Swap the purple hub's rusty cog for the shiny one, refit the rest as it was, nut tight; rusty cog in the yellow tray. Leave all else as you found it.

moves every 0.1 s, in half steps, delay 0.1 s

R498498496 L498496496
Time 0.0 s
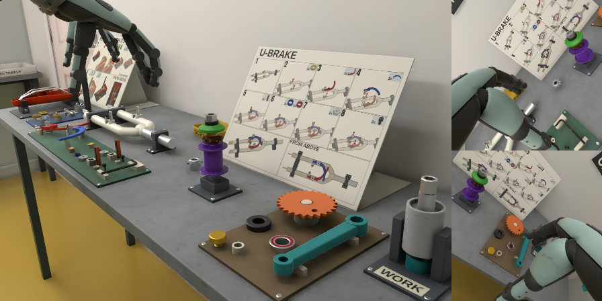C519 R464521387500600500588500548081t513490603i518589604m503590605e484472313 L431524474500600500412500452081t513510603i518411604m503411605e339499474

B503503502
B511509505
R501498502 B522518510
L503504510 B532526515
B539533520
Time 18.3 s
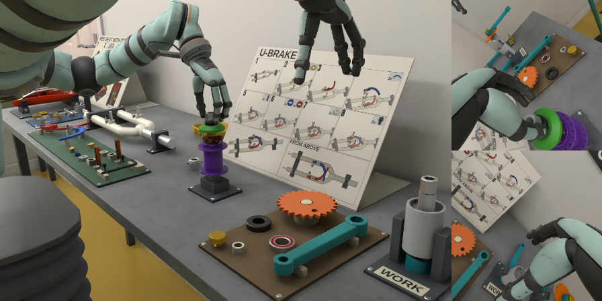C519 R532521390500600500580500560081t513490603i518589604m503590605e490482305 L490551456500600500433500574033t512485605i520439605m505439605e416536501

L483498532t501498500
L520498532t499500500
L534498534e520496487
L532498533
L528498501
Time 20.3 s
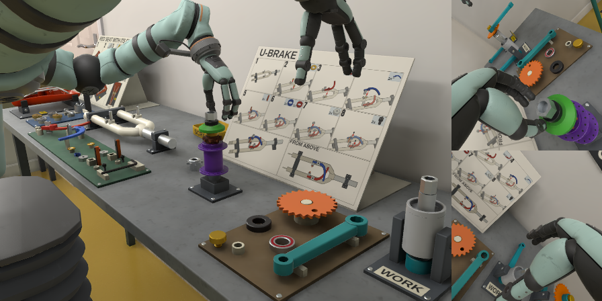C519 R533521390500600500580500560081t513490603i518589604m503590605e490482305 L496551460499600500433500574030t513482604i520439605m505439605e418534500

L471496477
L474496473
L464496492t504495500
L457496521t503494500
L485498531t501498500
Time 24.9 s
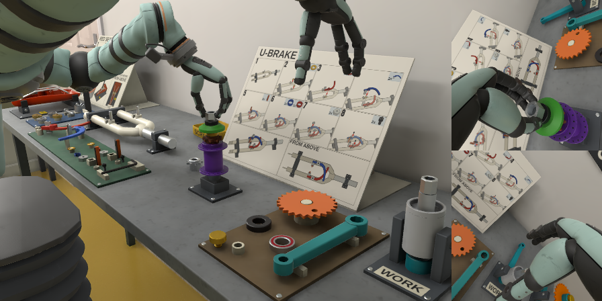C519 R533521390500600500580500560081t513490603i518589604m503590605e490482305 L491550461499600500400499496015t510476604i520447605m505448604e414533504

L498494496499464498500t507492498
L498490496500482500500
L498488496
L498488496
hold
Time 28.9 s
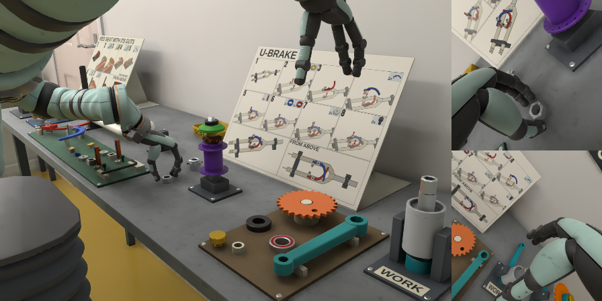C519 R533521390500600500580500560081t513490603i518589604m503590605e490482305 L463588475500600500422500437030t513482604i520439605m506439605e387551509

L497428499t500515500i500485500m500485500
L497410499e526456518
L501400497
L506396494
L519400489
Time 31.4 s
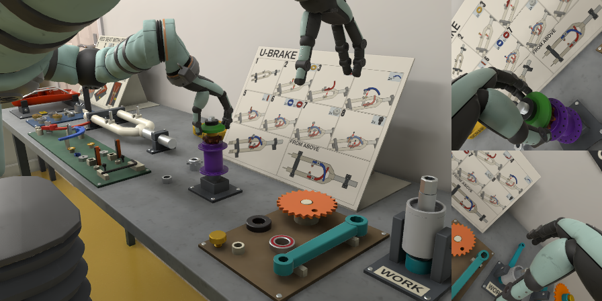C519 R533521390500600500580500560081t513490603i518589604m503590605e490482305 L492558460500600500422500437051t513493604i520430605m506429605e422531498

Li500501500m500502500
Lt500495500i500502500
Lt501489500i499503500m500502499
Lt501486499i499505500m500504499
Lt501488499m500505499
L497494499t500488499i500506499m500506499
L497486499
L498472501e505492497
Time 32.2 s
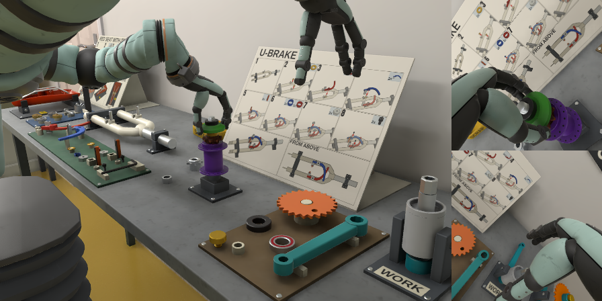C519 R533521390500600500580500560081t513490603i518589604m503590605e490482305 L491557460500600500422500437047t513491605i520431605m505430605e422531498

L496460502
L496460500
L497470499
L497480499
hold
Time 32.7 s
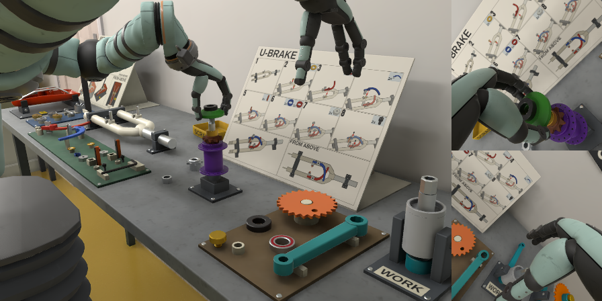C519 R533521390500600500580500560081t513490603i518589604m503590605e490482305 L492550460500600500422500437047t512491605i521432605m506431605e423526498

hold
hold
L489496504
L478496510
L462498518
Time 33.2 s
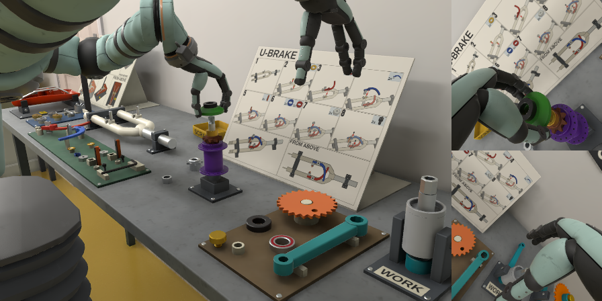C519 R533521390500600500580500560081t513490603i518589604m503590605e490482305 L491549460500600500422500437047t512491605i521432605m506431605e423525499

L448500526
L438506532
L434514534e446518539
L436524533e442530532
L439536531
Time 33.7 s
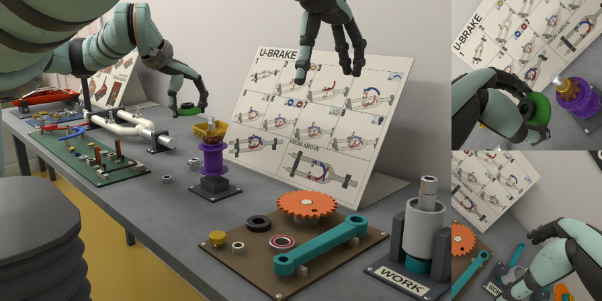C519 R533521390500600500580500560081t513490603i518589604m503590605e490482305 L477551468500600500422500438047t512491605i521432605m506431605e412527508

L448550526
L457560521
L469568514
L480572509t502488499i499505500
L487574505
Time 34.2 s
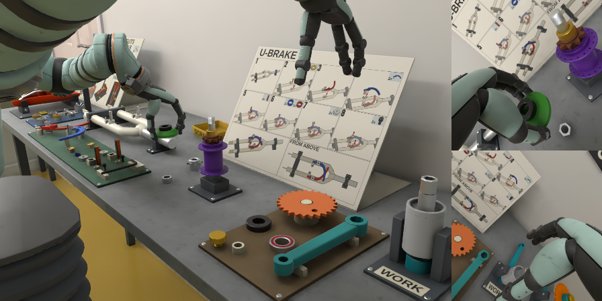C519 R533521390500600500580500560081t513490603i518589604m503590605e490482305 L465566474500600500422500438047t512491605i521432605m506431605e397539512

L492572502
L496564500
L497552499
L497534499
L498520501
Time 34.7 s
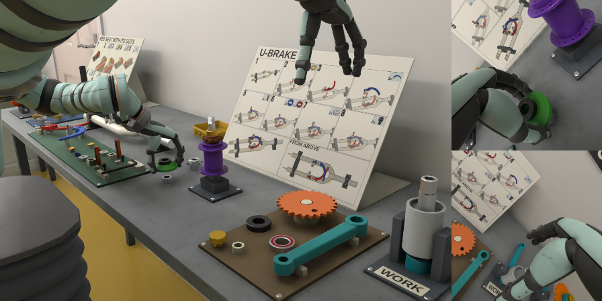C519 R533521390500600500580500560081t513490603i518589604m503590605e490482305 L464585475500600500422500437047t514491605i520431605m506431605e389550509

L498514501
L497510499t500491500i499504500m500504500
L497504499t500497500i500501500m500501500
Lt500501500i500499500m500499500
Lt500501500i500499500m500499500
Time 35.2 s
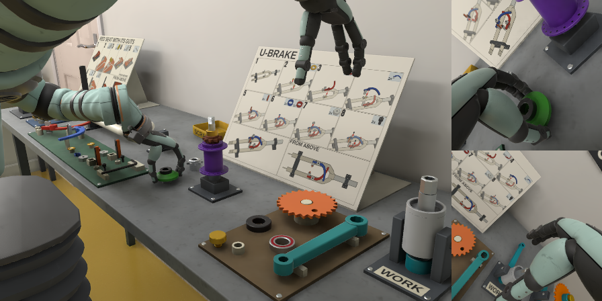C519 R533521390500600500580500560081t513490603i518589604m503590605e490482305 L464589475500600500422500437049t513492605i520431605m506430605e388551508

Lt500502500i500498500m500498500
Lt500502500i500497500m500498500
Lt500505500i500494500m500495500
Lt500505500m500495500
hold
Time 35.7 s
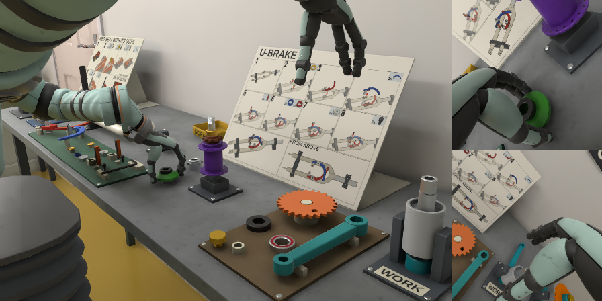C519 R533521390500600500580500560081t513490603i518589604m503590605e490482305 L464589475500600500422500437058t513496605i520426605m506426605e388551508

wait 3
Lt499500500
hold
hold
L497486499
L497474499
L498456501
L498438501
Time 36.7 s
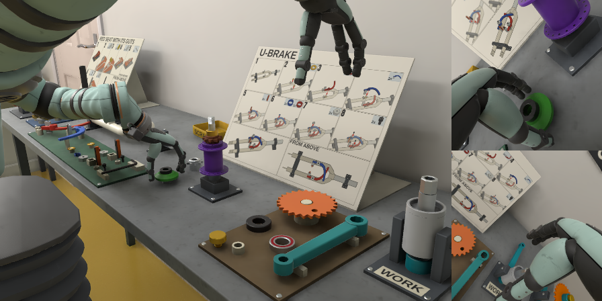C519 R533521390500600500580500560081t513490603i518589604m503590605e490482305 L464587475500600500422500437062t512498605i520424605m506424605e389551509

L497418499
L499404498
L504398495
L514400492t500498500i500503500m500503500
L532406483t500493500i500509500m500508500
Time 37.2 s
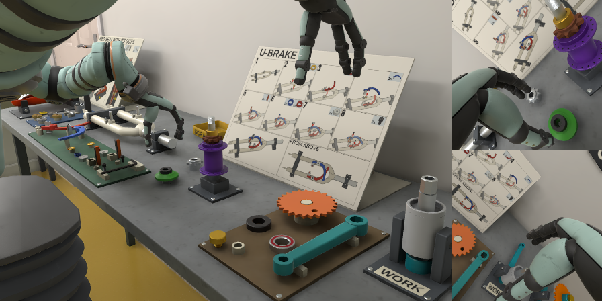C519 R533521390500600500580500560081t513490603i518589604m503590605e490482305 L464565474500600500422500437062t512498605i520424605m506423605e396540512

L549418473t500489500i500512500m500512500
L567438464t500489500i500512500m500512500
L576458459t500490500i500505500m500505500
L574478460t500497500i500503500m500504500e567496448
L565494465t500497500e554514448
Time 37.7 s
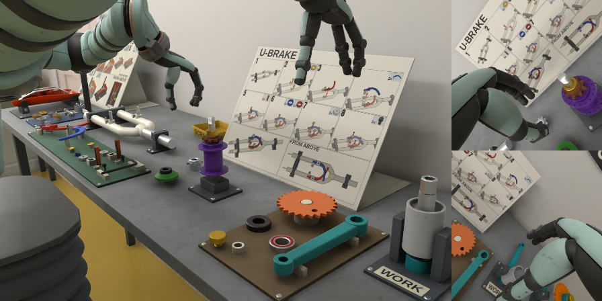C519 R533521390500600500580500560081t513490603i518589604m503590605e490482305 L480546467499600500422500437037t513486605i520437605m506437605e415522507

L547512474i500502500
L528528485t501493499i499504500m500504499
L510544493t500498500i500501500m500501500
L499550498i500499500m500499500
L496540500
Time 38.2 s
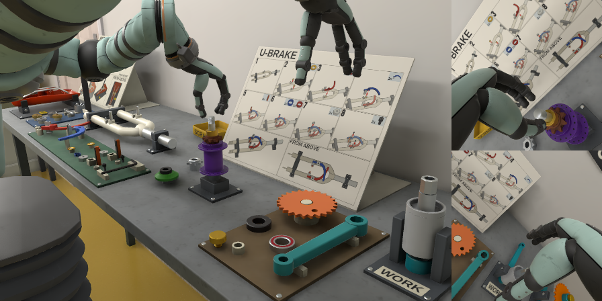C519 R533521390500600500580500560081t513490603i518589604m503590605e490482305 L492551460499600500422500437028t513481604i520441605m506440605e423528498

L497526499t500497500i500503500m500503500
L497518499t500496499i500503499m500502499
L497514499t500497500i500502500m500502500
L496506502t500498500i500501500
L496500502t500494499i500502500m500502500
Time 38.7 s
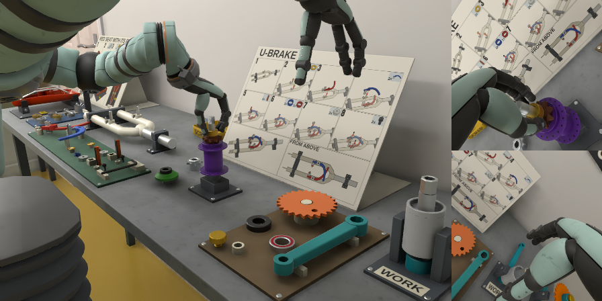C519 R533521390500600500580500560081t513490603i518589604m503590605e490482305 L492559460500600500422500437024t513479604i520442605m506441605e422533497

Lt500499500i500501500m499500500
Lt500501500i500502500m500502500
Li500504500m500504500
Li500504500
Li500505500m500505500
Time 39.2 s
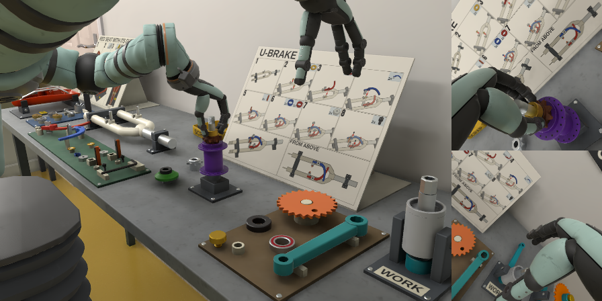C519 R533521390500600500580500560081t513490603i518589604m503590605e490482305 L492560460500600500422500437022t513478605i520445605m505444605e421534497

Li500505500m500505500
Li500503500m500499500
Lt500495499i500501499m500501499
Lt501490498i499502499m500503498
L496496500t501492499
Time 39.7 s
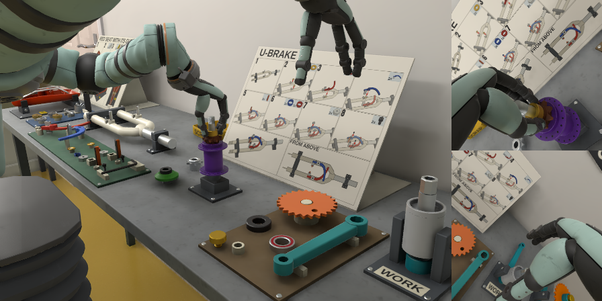C519 R533521390500600500580500560081t513490603i518589604m503590605e490482305 L492560460500600500422500437020t513479605i520448606m505446605e421534497

L497490499t500494499
L497482499t500495499
L498472501i500504499
L496464502
L496458500e509482500
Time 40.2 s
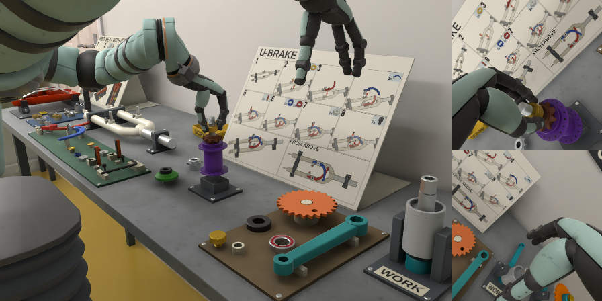C519 R533521390500600500580500560081t513490603i518589604m503590605e490482305 L492556460500600500422500437018t513478605i520448605m506446605e422532497

L496458500t500494498i499503499
L497468499
L497478499
Lt501493499
L496494502
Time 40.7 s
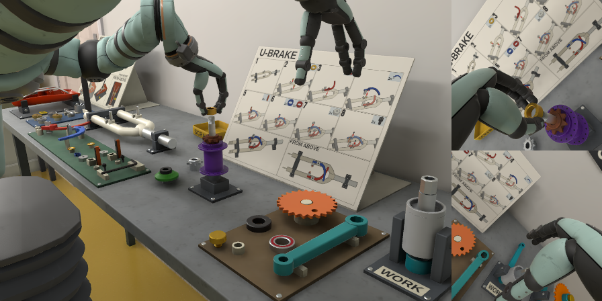C519 R533521390500600500580500560081t513490603i518589604m503590605e490482305 L492548460500600500422500437018t512478604i520448605m506446605e424526498

hold
hold
L487498498
L475498495
L455498493
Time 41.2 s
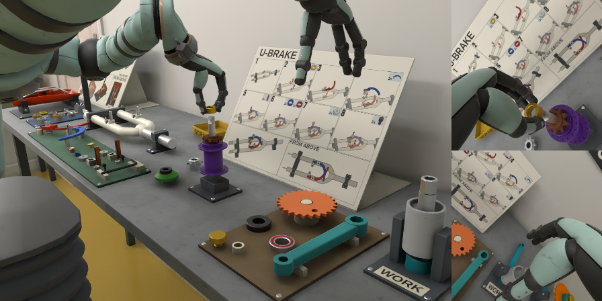C519 R533521390500600500580500560081t513490603i518589604m503590605e490482305 L491548460500600500422500437018t513478604i520448605m506446605e424526498

L436500491
L419510489e470468537
L409526488t501492498i499504499m500504499e466468539
L412546489e467500527
L424564489e470534516
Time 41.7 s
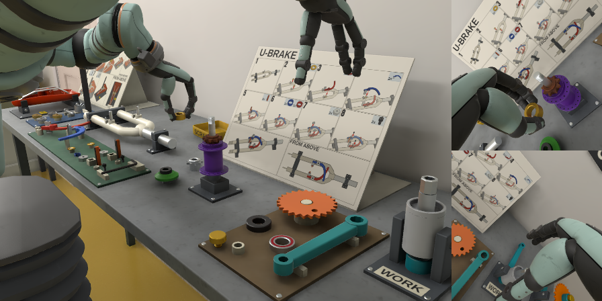C519 R533521390500600500580500560081t513490603i518589604m503590605e490482305 L473551458501600500422501438018t513478604i520448605m506446605e417520506

L445580491e469562506
L463592495e466584496
L480596497e461590487
L490594499e457592480
L495580498
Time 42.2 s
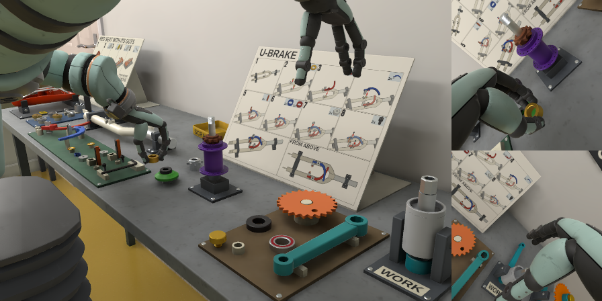C519 R533521390500600500580500560081t513490603i518589604m503590605e490482305 L461574456500600500422500437018t513477604i520448605m506446605e408537507

L496564500
L497540499
L497524499t500494499i500503499m499503499
L498516501t500498500i500501500m500501500
L498512501t500501500i500499500m500499500
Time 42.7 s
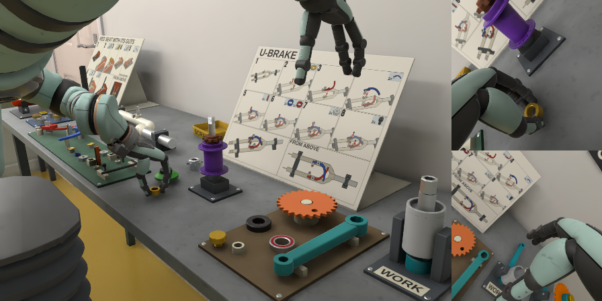C519 R533521390500600500580500560081t513490603i518589604m503590605e490482305 L460590456500600500422500437018t513478604i520448605m506446605e401549504

Lt500501500i500498500
Lt500502500i500497500m500498500
Lt500503500i500497500m500497500
Lt500506500i500492500m500493500
Lt500507500i500491500m500493500
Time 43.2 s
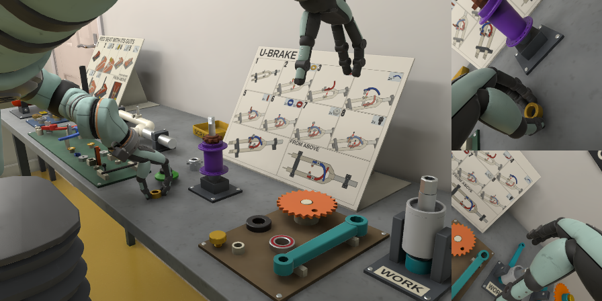C519 R533521390500600500580500560081t513490603i518589604m503590605e490482306 L460591456500600500422500437021t513479604i520446605m505445605e401549504

Lt500507500i500491500m500493500
L496500500t500507500i500493500
L496492500
L497480499t501508500i500492500m500494500
L497458499t500509500i500492500m500491500
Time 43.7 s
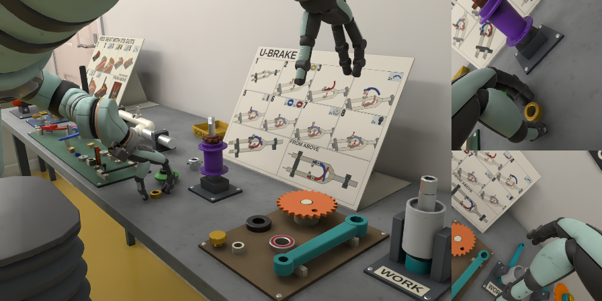C519 R533521390500600500580500560081t513490603i518589604m503590605e490482306 L460591456500600500422500437037t512486604i520436605m505437605e401549504

L497438499t500505500i500495500m500494500
L498418501t500501500
L498404501e535436515
L502400499e545400524
L508400502e546366523
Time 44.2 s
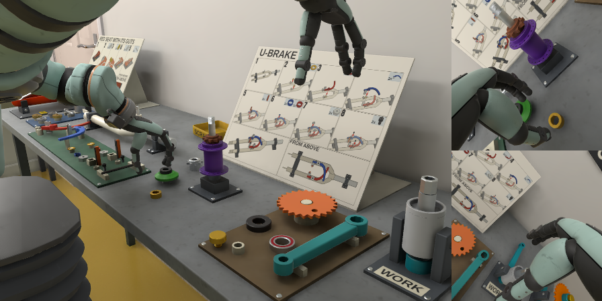C519 R533521390500600500580500560081t513490603i518589604m503590605e490482305 L460573456500600500422500437051t513492604i520429605m506429605e407540506

L523404505500496500500e539368513
L540410506500492500500e532400496
L558426507500482500500e537426480
L572446511500472500500e542426468
L582466512500468500500
